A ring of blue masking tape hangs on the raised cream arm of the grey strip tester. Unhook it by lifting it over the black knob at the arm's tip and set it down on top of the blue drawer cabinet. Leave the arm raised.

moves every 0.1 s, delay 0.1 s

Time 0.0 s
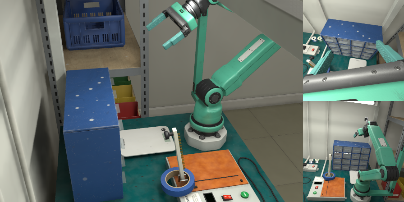C531 R508595517421554472455478586110

hold
R501503498507494501500
R502508495517486503500
R504515491530475505500
R506520488540465508500
R507523486546458509488
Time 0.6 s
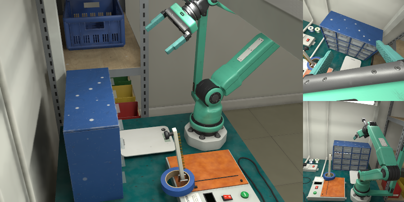C531 R509598515424557471442459571110

R507525485547455511500
R507526485547452512475
R508526484546450513500
R509527484546448514488
R509528483544447515500
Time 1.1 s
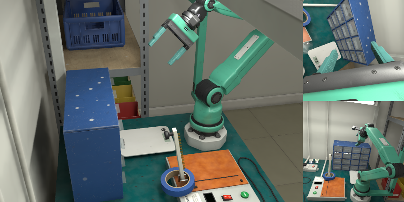C531 R512608509435568465433428485075

R509528483543445515488
R509529483541444516500
R509529483540443516487
R509530483538443516500
R509530482536442517488
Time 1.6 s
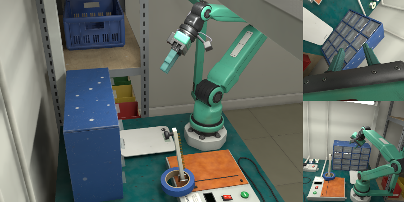C531 R515620502448577463491452413048

R509531482535441517500
R509533481533439517500
R509534481532438517500
R509534481530438517500
R509535481528439517500
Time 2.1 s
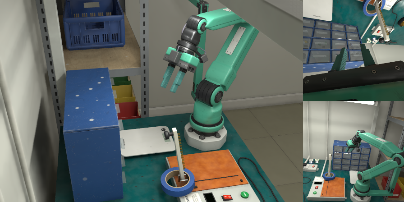C531 R519633494461584463571502430036

R509535481526440516500
R509536481524442515500
R508535482522444514500
R507534482519447513500
R507533483517450512500
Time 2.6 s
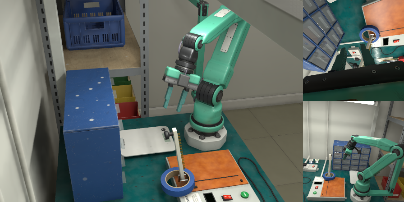C531 R522648487472590466594533511036

R506533484515454511500
R506532484513457510500
R505531485512461509500
R504530486510464508500
R503529487509468507500
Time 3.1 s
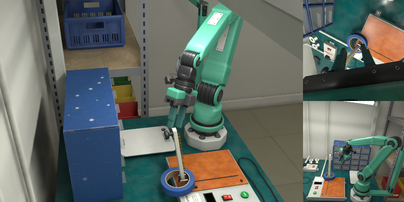C531 R524661480479593470562536569036

R503528488508470506500
R502528488507473506500
R501527489506475506500
R499524491505479505500
R499519493503484504500
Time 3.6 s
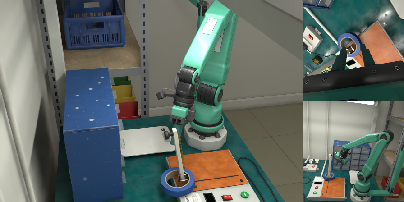C531 R525672476483595472529532590036

R499513496502490503500
hold
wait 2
R500500500500500500500
hold
R499501499501494502504
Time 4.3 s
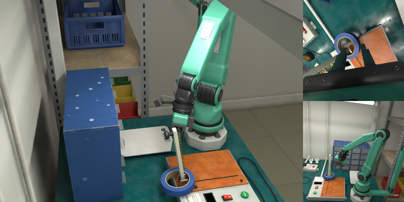C531 R524677474484595473514530595036

R498505497504478506500
R496511494507461511500
R495517492510448515500
R494522491510443516500
R494526490510445515500
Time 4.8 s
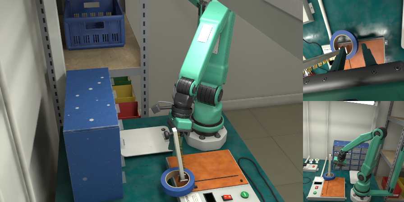C531 R523681472484595473470521593040

R495529489509451514500
R496530490506465510500
R497528491503479506500
R498525493
R498522494
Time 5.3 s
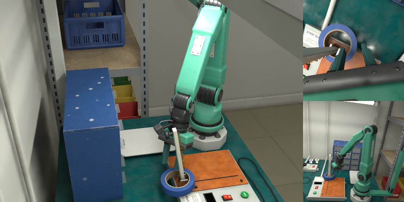C531 R521692469484595474424505565040

R499518495500499500500
R499514496
R499510497
R500507498500500500460
hold
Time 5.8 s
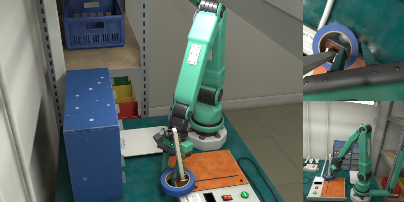C531 R521699466484595473422505562040

R500501500
hold
hold
hold
R501491502
R502481503
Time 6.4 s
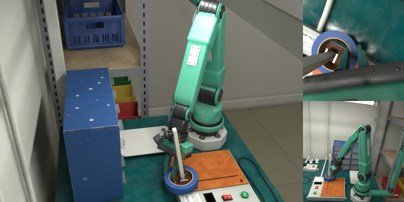C531 R521700466484595473422505562019

R502469504
R501459505
R498450504500501500500
R494442503500503500500
R488438500500504500500
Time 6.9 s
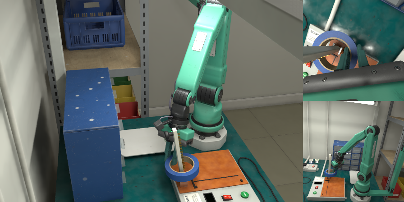C531 R521685468484595474422504563019

R484438498500505500500
R482441497500505500500
R483445496500504500500
R484449495500504500500
R485453495500503500500
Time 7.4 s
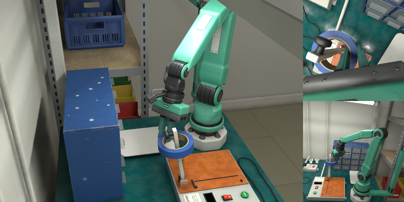C531 R514661467483595475426504567019

R487455494
R488456494500502500500
R489456494500502500500
R488456495500503500500
R480456498499505500500
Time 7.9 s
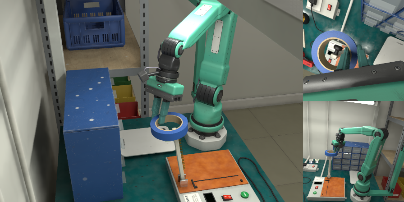C531 R510644465482595475428504570019

R471458503499508501500
R458464510499512501500
R447471517498515502500
R439480523498518502500
R435487526498518503500
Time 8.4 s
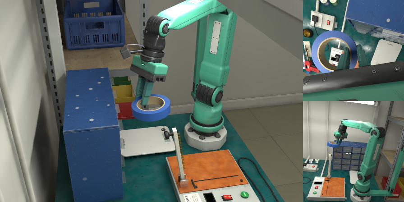C531 R494627467477595477439505579019

R434494528498518503500
R434499529498517503500
R435504529498516503500
R437508527498515504500
R445513524498512503500
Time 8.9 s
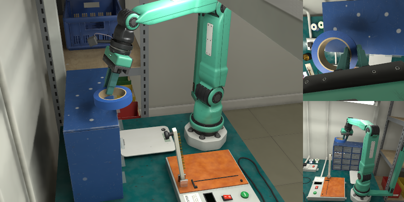C531 R471625477470593480458505591019

R455517520499509503500
R469517514499506502500
R482516508
R492511504
hold
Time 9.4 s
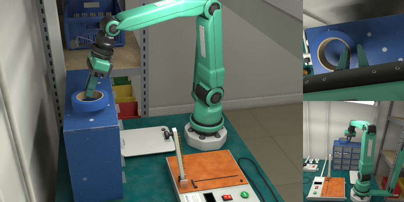C531 R453631485464592483470506595019

hold
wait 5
R500500498
hold
hold
hold
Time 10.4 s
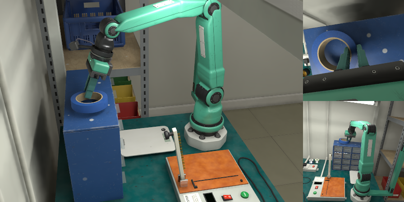C531 R453632485464592483470506595019

hold
R501502500
R501504500
R501506500
R500507500
R500508499
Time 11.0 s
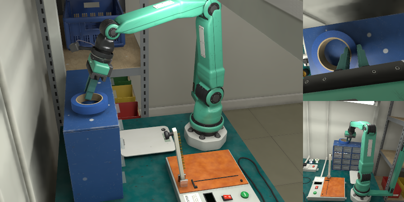C531 R453634485464592483470506595019

R500508499
R500500500
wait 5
R500500499500500500523
hold
hold
hold
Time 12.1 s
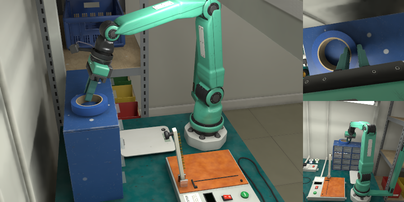C531 R453635485464592483470506595031

R501500499500500500518
R502492500
R504482502500500500517
R507468503
R511457505499500501517
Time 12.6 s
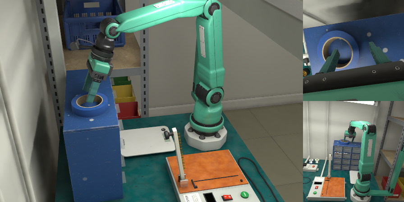C531 R453632485464592483470506595076

R513453506
R514454507499500501517
R512464506
R509473505
R506484503
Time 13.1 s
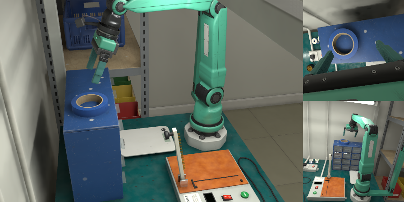C531 R458615487463591483471506595110

hold
hold
R500500500500500500500
hold
hold
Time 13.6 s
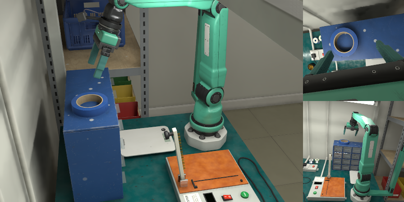C531 R460611488463591483471506595110

hold
hold
hold
hold
hold
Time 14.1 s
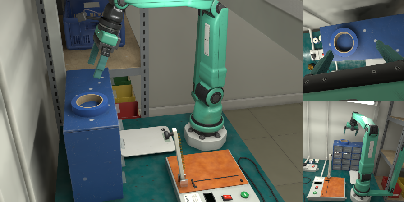C531 R460611488463591483471506595110

done
